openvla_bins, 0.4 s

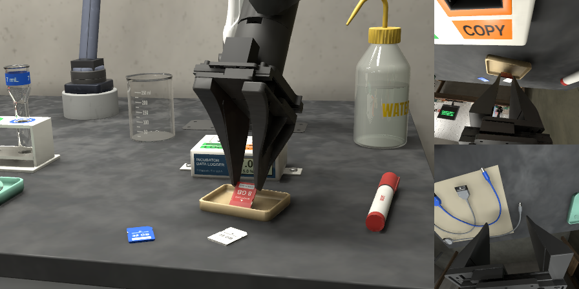R -613 -81 769, 1 96 27, 97 6 -24, 75. L 32 34 617, -23 94 -26, 89 9 -46, 24. Camera 224, -3 -97 -26

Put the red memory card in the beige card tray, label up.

128 128 128 128 128 128 255 130 135 133 126 130 129 76
